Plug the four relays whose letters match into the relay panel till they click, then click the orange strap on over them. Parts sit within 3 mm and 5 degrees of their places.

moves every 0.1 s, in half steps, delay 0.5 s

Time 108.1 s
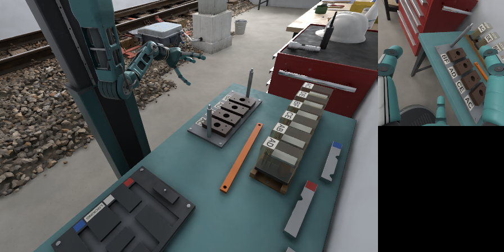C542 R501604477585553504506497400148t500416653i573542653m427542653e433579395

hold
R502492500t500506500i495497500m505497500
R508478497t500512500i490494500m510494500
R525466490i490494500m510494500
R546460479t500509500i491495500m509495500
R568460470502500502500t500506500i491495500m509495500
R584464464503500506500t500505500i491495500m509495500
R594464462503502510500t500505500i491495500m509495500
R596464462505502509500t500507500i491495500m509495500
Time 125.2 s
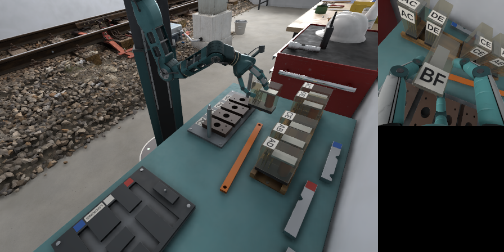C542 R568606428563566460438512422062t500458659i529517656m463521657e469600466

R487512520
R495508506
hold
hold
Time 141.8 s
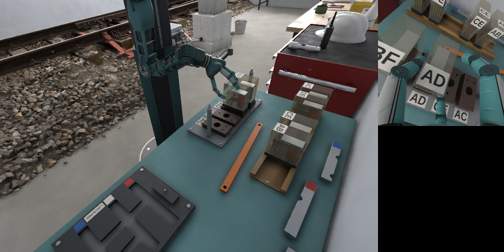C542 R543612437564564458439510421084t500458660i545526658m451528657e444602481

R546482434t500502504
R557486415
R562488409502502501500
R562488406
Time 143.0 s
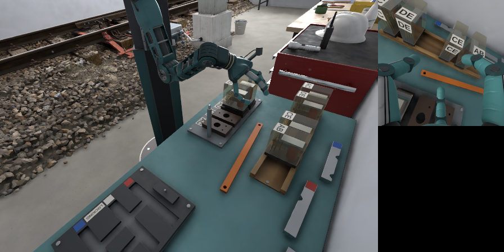C542 R563601404563566459438511422087t500448653i545526653m455526652e474597454

R515510481
R506508492
hold
hold
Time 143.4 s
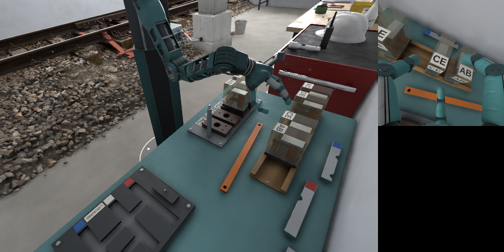C542 R574599387563566459437511423087t500448653i545526653m455526652e485588441

hold
hold
hold
R502502501
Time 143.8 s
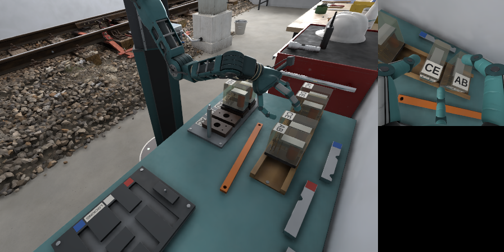C542 R578600381563566458437511423087t500448653i545526653m455526652e488585438

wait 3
R505512494
R511526489501502498500
R518542483
R522550481
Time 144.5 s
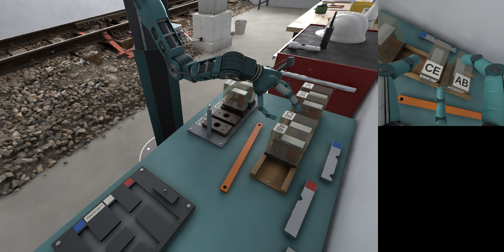C542 R578600382563566458437511423087t500448653i545526653m455526652e488585438

R522552481
R518544486
R512532491
R508520493
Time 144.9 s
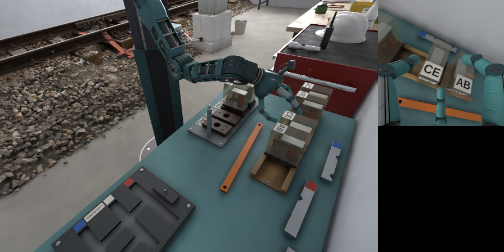C542 R580604380563566458437512423087t500448653i545526653m455526652e488584437

R504510498
hold
R500500500
hold
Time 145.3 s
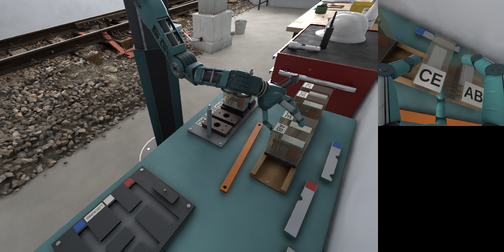C542 R584614377563566458437512424087t500448653i545526653m455526652e491582435

Rt500511500i490494500m510494500
Rt500525501i484491502m515491502
Rt500523502i484491502m515491502
Rt500520503i484491501m515492502
Rt500522501i483490498m517490500
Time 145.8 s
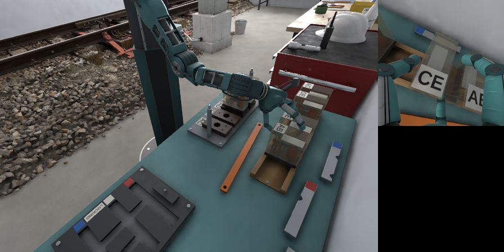C542 R585616376563566458437512424087t500448653i545526653m455526652e492581435

Rt500527498i480489496m519489498
Rt500530495i483490496m517490497
Ri485490496m516490497
Rm516490497
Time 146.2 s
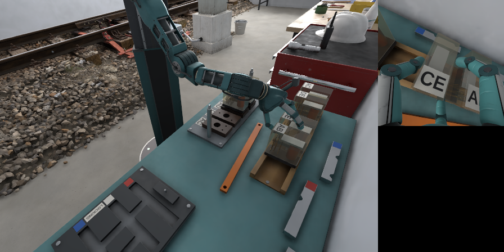C542 R585615376563565458437512423067t500459655i533519654m461523655e492581435

Ri485490496m515490497
hold
R497508498502500501500
hold
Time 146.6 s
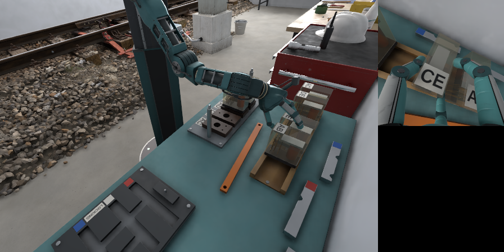C542 R585615377563565458437512423063t500459660i530518657m462522657e492581435

hold
R494494501
R488480506
R473468519
R453460535
R432464556
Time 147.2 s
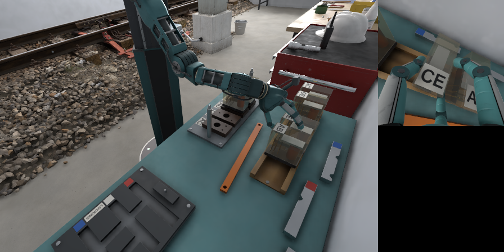C542 R585615376564565458437512423064t500459660i531518657m462522657e492580434

R416476567
R411478573
R411480570
R414482570500498497500
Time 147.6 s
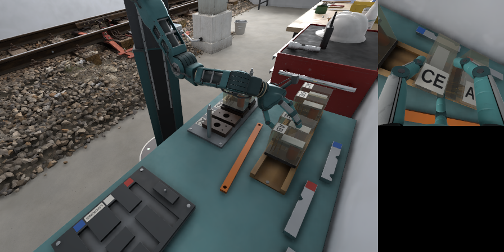C542 R583613378563566459437512423063t500459660i530518657m462522657e490583436

R411484570
R412482571
R411480570500498500500
R415480568
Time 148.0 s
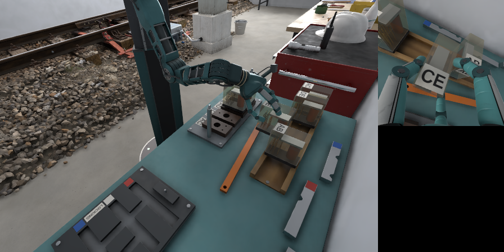C542 R567608390562566459437512423063t500459660i530518657m462522657e478593447

R421482563
R436490554
R450496542
R469504527
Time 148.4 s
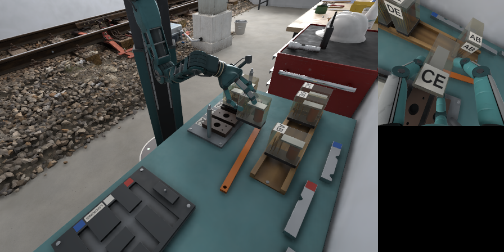C542 R550606405563566459437512423063t500459660i530518657m462522657e465600460

R483510512
R494508505
R499502502500500497500
hold
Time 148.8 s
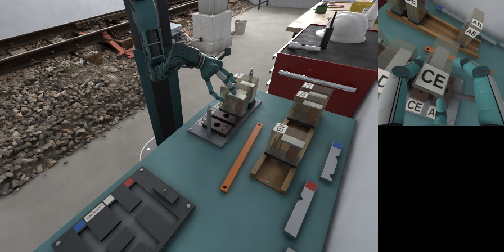C542 R534603417563566460438512422063t500459660i530518657m462522657e455603472

hold
hold
hold
R498500503497498500500
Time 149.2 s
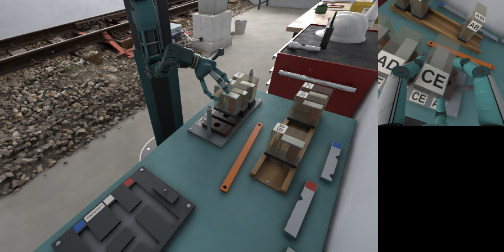C542 R530605421563566460438512422063t500459660i530518657m462522657e451603478

R498506503494498501500
R498514506496498502500
R498518506
R498522503
R499524502
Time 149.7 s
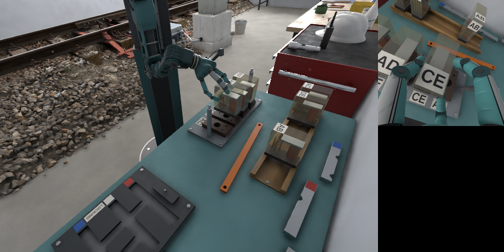C542 R530605421564566460438512422063t500459660i530518657m462522657e451603478

R499524502
R499522502
R497526500500500500500
R500534500
